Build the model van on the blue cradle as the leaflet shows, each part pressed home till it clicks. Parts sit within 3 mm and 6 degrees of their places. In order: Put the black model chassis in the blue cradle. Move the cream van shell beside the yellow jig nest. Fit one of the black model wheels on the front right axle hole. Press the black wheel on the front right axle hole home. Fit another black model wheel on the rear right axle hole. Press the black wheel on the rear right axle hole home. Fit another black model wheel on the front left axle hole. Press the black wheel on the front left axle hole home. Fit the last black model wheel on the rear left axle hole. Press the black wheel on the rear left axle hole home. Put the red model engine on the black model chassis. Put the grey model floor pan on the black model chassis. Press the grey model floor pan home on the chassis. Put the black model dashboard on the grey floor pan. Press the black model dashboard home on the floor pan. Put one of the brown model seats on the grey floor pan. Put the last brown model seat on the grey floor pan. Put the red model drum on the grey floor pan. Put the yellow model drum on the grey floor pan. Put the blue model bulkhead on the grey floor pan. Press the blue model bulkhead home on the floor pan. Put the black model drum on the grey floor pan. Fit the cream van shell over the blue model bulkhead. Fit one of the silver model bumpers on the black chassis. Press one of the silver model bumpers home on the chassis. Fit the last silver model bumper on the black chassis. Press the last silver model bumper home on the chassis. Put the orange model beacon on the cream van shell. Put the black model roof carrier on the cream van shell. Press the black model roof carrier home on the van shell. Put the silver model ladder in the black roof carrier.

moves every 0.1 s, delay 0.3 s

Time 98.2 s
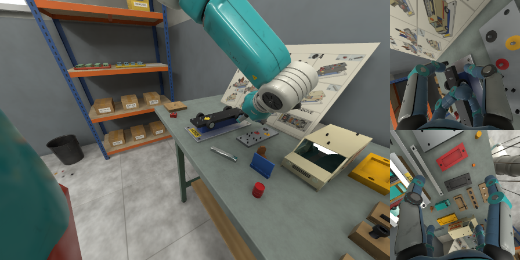C532 R596502232500600500426500567126t500427623i572500623m500572623r428500623e621459165 L545548353508559581566557452000t500530623i531500623m500517579r473500622e488470330 E542532

L498498505r496500503
L502498498r493500503
L503499495r492500502
L503499493r493500501
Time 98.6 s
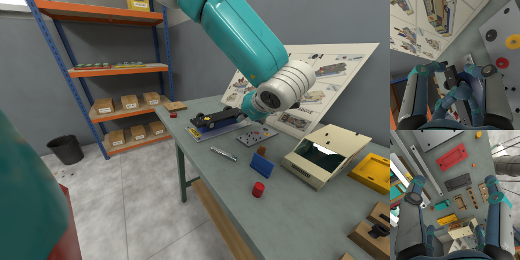C532 R596502232500600500426500567126t500427623i572500623m500572623r428500623e621459165 L545548354508559580567557451000t500530623i531500623m500517579r474500623e488470330 E542532

L502498495r501500499
Lr504500498
Lr505500498
hold
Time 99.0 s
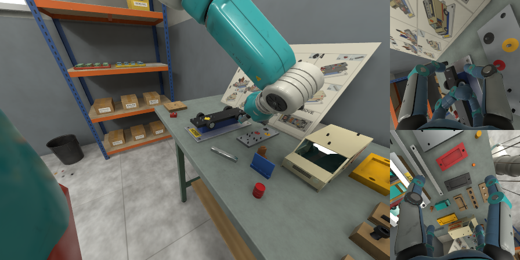C532 R596502232500600500426500567126t500427623i572500623m500572623r428500623e621459165 L546548351507558581566558453000t500530623i531500623m500517579r466500625e490471328 E542532

L500497499t500502500i501500500m500491519r497500499
L500487497499501501500t500505500i503500500m500453543r494500500
L497475498496502503500t500504500m500455538
L484469504493504505500m500461521r497500500
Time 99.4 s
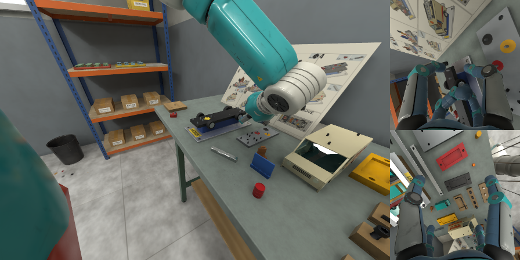C532 R596502232500600500426500567126t500427623i572500623m500572623r428500623e621459165 L546548351508558581566558453000t500530623i531500623m500517580r471500623e490471328 E542532

L470469511490505507500m500477507
L454476518485508510500m500488503
L444484522481510512500
L439491524479512512500e430474516
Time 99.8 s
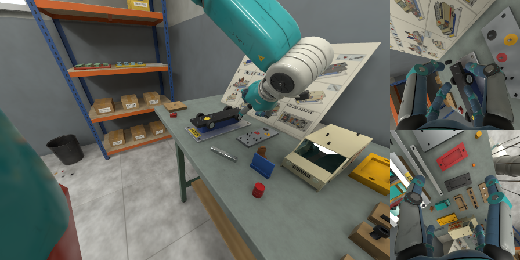C532 R596502232500600500426500567126t500427623i572500623m500572623r428500623e621459165 L542538352508564577561558446047t500534623i534500623m500474621r466500623e481459333 E542532

L438495525478514512500
L438497525477516511500
L438499525476517510500
L441503524477516508500
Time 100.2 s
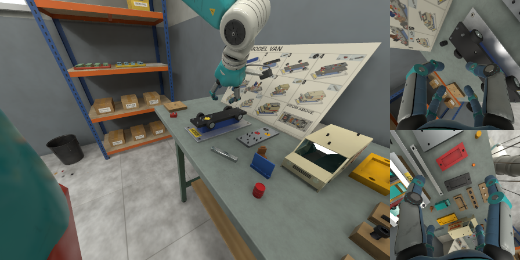C532 R596502232500600500426500567126t500427623i572500623m500572623r428500623e621459165 L518533361505584554541548422055t500534623i534500623m500466623r466500623e451448341 E542532

L444508523479516506500
L453516519483514504500
L462523515487511503500
L474528510490508502500
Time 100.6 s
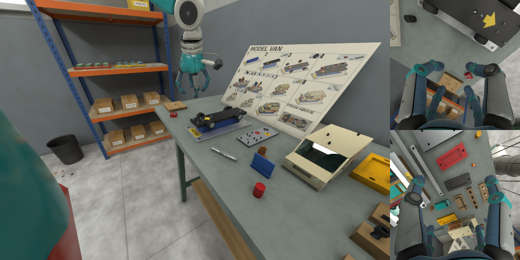C532 R596502232500600500426500567126t500427623i572500623m500572623r428500623e621459165 L492534372503598522515521403056t500534623i534500623m500465623r466500623e428449341 E542532

L484529506493506502500
L493525503496504501500
L497519501498502500500
L499511500
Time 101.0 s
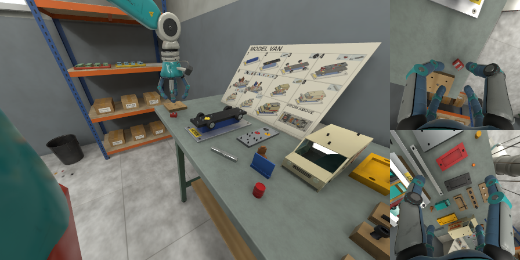C532 R596502232500600500426500567126t500427623i572500623m500572623r428500623e621459165 L477545377501600503500503400056t500534623i534500623m500465623r465500623e425457342 E542532

L500503499
hold
hold
L499502499t500496500i496500500m500504500r504500500e504499501
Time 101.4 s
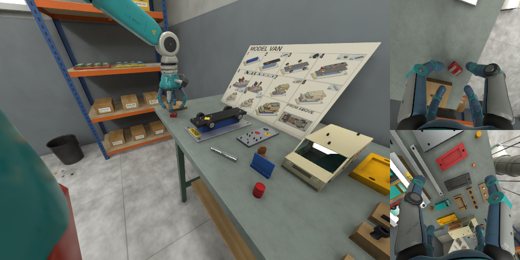C532 R596502232500600500426500567126t500427623i572500623m500572623r428500623e621459165 L476553378500600500497500400056t500534623i534500623m500465623r465500623e426460343 E542532

L498507499t500495500m500505500r505500500
L499510499t500495500i496500500r505500500
L499511500t500495500i496500500m500505500r505500500
L499509500t500495500i496500500m500505500r505500500
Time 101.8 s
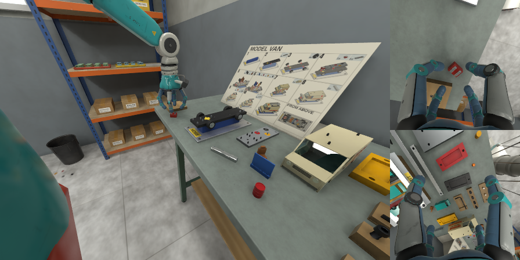C532 R596502232500600500426500567126t500427623i572500623m500572623r428500623e621459165 L476554378500600500497500400052t500532623i533500623m500467623r467500623e427460343 E542532

L500508499t500495500i496500500r505500500
L500505499t500495500i496500500m500505500r505500500
L500502500t500495500i496500500m500504500r505500500
L499500500t500495500i496500500m500505500r505500500
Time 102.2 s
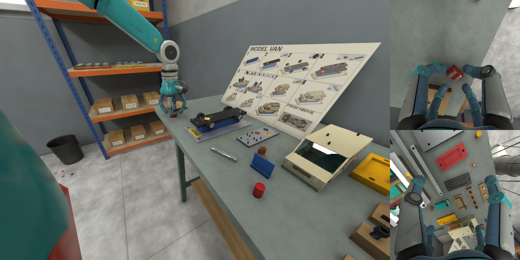C532 R596502232500600500426500567126t500427623i572500623m500572623r428500623e621459165 L476559378500600500497500400040t500526623i528500623m500473623r473500623e428463344 E542532

Lt500495500i496500500m500505500r505500500
Lt500495500i496500500m500505500r505500500
Lt500495500i496500500m500505500r505500500
Lt500495500i496500500m500505500r505500500
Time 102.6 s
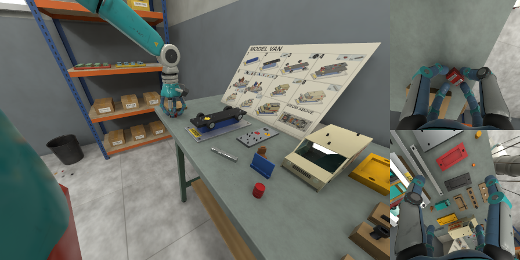C532 R596502232500600500426500567126t500427623i572500623m500572623r428500623e621459165 L476560378500600500497500400029t500520623i524500623m500478623r479500623e429463344 E542532

Lt500500499i501500500m500505500r501500500
L500497499t500498499i498500499m500501499r503500499
L502488497500502500500t500486492i480500490m500519489r521500488
L505477493500505500500t500474483i464500476m500533475r536500473
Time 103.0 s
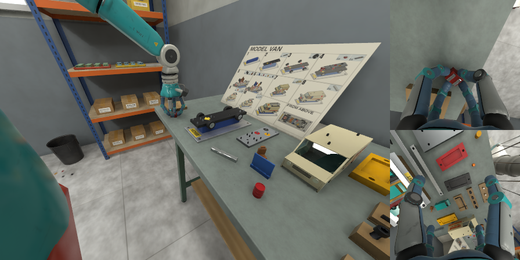C532 R596502232500600500426500567126t500427623i572500623m500572623r428500623e621459165 L476560378500600500497500400019t500515624i521500623m500482623r482500624e429463344 E542532

L512474485500511500500t500468475i458500463m500541462r542500460
L519476478500519500500m500540463
L523479474500526500500r541500462
L525481471500530500500t500470476i459500465m500539464
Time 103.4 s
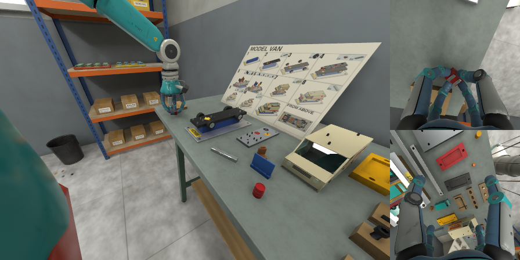C532 R596502232500600500426500567126t500427623i572500623m500572623r428500623e621459165 L478554376500600500491500400015t500514622i519500622m500485622r484500623e427459343 E542532

L527483469500533500500e513490500
L527484468500534500500e516489500
L527486469499532500500
L526488470499528500500
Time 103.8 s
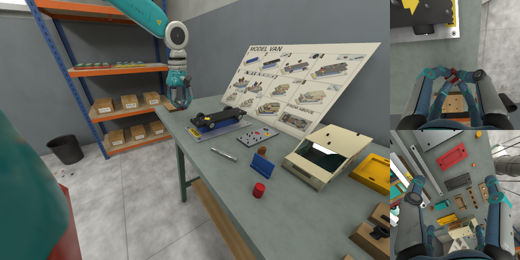C532 R596502232500600500426500567126t500427623i572500623m500572623r428500623e621459165 L488546364501600500453500412015t500513622i519500622m500485622r484500623e430455343 E542532

L524493472500523500500
L520498476500517500500
L513506485500509500500
L505512493500503500500
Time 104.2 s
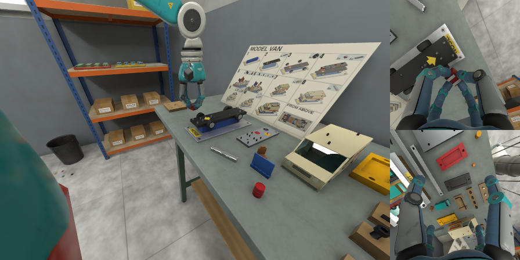C532 R596502232500600500426500567126t500427623i572500623m500572623r428500623e621459165 L500540351500600499419500442015t500513622i519500622m500485622r484500623e438452343 E542532

L500509498
hold
hold
hold
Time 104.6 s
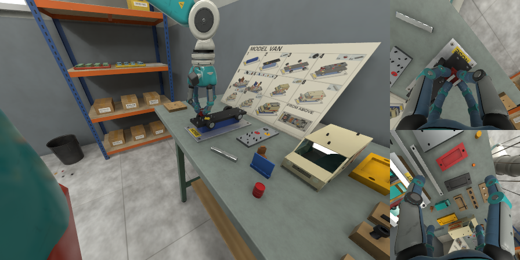C532 R596502232500600500426500567126t500427623i572500623m500572623r428500623e621459165 L504544345500600499412500452015t500513622i519500622m500485622r484500623e442454343 E542532

L499499500501500500500
L499500499502500500500
L499501499
L499502499
L499503500
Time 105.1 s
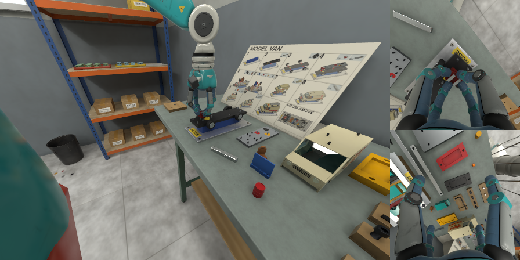C532 R596502232500600500426500567126t500427623i572500623m500572623r428500623e621459165 L504544346500600501412500452015t500513622i519500622m500485622r484500623e442454343 E542532

L500502500
L500502499
L500502499
L499502499
